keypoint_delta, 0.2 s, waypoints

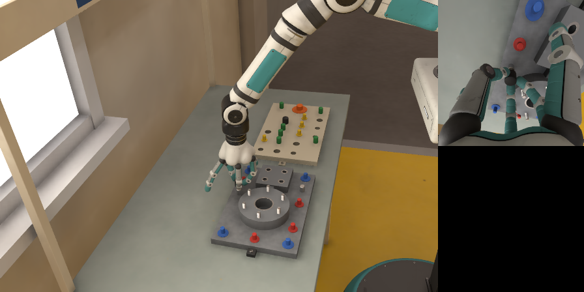R -10 868 1086, -1 100 2, 60 3 -80, 19, tips 0 -17 147, 93 -30 143, 10 14 147, -11 14 146, -94 -31 143. Base. Camera 942, -5 56 83, 100 8 0

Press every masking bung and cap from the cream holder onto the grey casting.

R500502500509501487490500512t499505497i500500499m497495497r502496498l500500500 B500500500
